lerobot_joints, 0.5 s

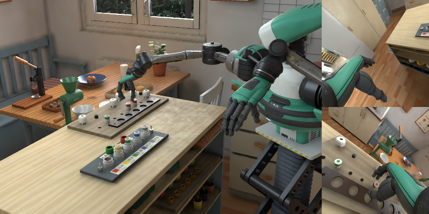R joints 100 102 -94 93 -122 69 -121, 388 -681 98, 0 0 -100, 46 -89 0, 41, tips 15 19 125, 24 74 126, 6 74 126, -10 40 66, -21 39 59. L joints 109 58 -67 121 80 -98 60, 443 170 298, 0 0 -100, -100 0 0, 96, tips 15 12 123, 21 -106 124, 4 -106 125, -13 -107 122, -28 -104 102. Torso joints 260. Base. Camera 1123 884 747, -47 -80 -38, -86 52 -2
{"right_j1.pos": 100.3, "right_j2.pos": 102.2, "right_j3.pos": -94.3, "right_j4.pos": 92.9, "right_j5.pos": -122.0, "right_j6.pos": 69.0, "right_j7.pos": -120.5, "right_grip.pos": 42, "right_thumb_x.pos": 14.8, "right_thumb_y.pos": 18.7, "right_thumb_z.pos": 124.8, "right_index_x.pos": 23.9, "right_index_y.pos": 74.4, "right_index_z.pos": 126.0, "right_middle_x.pos": 6.0, "right_middle_y.pos": 74.4, "right_middle_z.pos": 125.5, "right_ring_x.pos": -9.9, "right_ring_y.pos": 39.9, "right_ring_z.pos": 65.8, "right_little_x.pos": -21.5, "right_little_y.pos": 39.0, "right_little_z.pos": 59.1, "left_j1.pos": 108.5, "left_j2.pos": 57.8, "left_j3.pos": -67.3, "left_j4.pos": 121.3, "left_j5.pos": 79.8, "left_j6.pos": -97.9, "left_j7.pos": 60.2, "left_grip.pos": 100, "left_thumb_x.pos": 15.1, "left_thumb_y.pos": 12.0, "left_thumb_z.pos": 123.1, "left_index_x.pos": 21.1, "left_index_y.pos": -105.7, "left_index_z.pos": 124.2, "left_middle_x.pos": 4.0, "left_middle_y.pos": -106.2, "left_middle_z.pos": 125.3, "left_ring_x.pos": -12.5, "left_ring_y.pos": -106.9, "left_ring_z.pos": 121.5, "left_little_x.pos": -28.1, "left_little_y.pos": -104.4, "left_little_z.pos": 102.2, "t1.pos": 260.3, "forward.pos": 0.0, "left.pos": 0.0, "turn_left.pos": 0.0}

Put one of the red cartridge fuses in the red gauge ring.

{"right_j1.pos": 98.3, "right_j2.pos": 102.5, "right_j3.pos": -95.0, "right_j4.pos": 88.1, "right_j5.pos": -122.3, "right_j6.pos": 67.1, "right_j7.pos": -119.2, "right_grip.pos": 42, "right_thumb_x.pos": 14.8, "right_thumb_y.pos": 19.5, "right_thumb_z.pos": 124.8, "right_index_x.pos": 23.9, "right_index_y.pos": 74.5, "right_index_z.pos": 126.0, "right_middle_x.pos": 6.0, "right_middle_y.pos": 74.4, "right_middle_z.pos": 125.5, "right_ring_x.pos": -9.9, "right_ring_y.pos": 39.8, "right_ring_z.pos": 65.8, "right_little_x.pos": -21.2, "right_little_y.pos": 39.2, "right_little_z.pos": 58.8, "left_j1.pos": 108.4, "left_j2.pos": 57.9, "left_j3.pos": -67.3, "left_j4.pos": 121.3, "left_j5.pos": 79.7, "left_j6.pos": -97.9, "left_j7.pos": 60.2, "left_grip.pos": 100, "left_thumb_x.pos": 15.1, "left_thumb_y.pos": 12.0, "left_thumb_z.pos": 123.1, "left_index_x.pos": 21.1, "left_index_y.pos": -105.7, "left_index_z.pos": 124.2, "left_middle_x.pos": 4.0, "left_middle_y.pos": -106.2, "left_middle_z.pos": 125.3, "left_ring_x.pos": -12.5, "left_ring_y.pos": -106.9, "left_ring_z.pos": 121.5, "left_little_x.pos": -28.1, "left_little_y.pos": -104.4, "left_little_z.pos": 102.2, "t1.pos": 260.4, "forward.pos": -0.1, "left.pos": -0.1, "turn_left.pos": 0.0}
